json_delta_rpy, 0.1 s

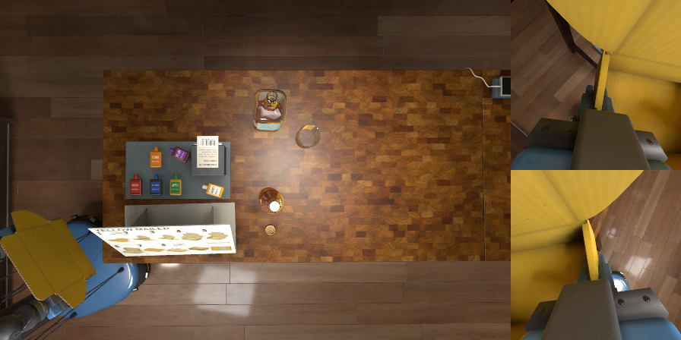R 380 -175 86, 50 -16 -85, -32 -95 -1, 13. L 454 43 86, 50 -17 -85, -32 -95 0, 13. Base. Camera 1060 -417 1175, 2 0 -100, 62 -78 1

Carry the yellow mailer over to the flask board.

{"right": {"grip": 0.08}, "left": {"grip": 0.09}, "base": {"forward": 17.5, "left": 24.1, "turn_left": -1.6}}
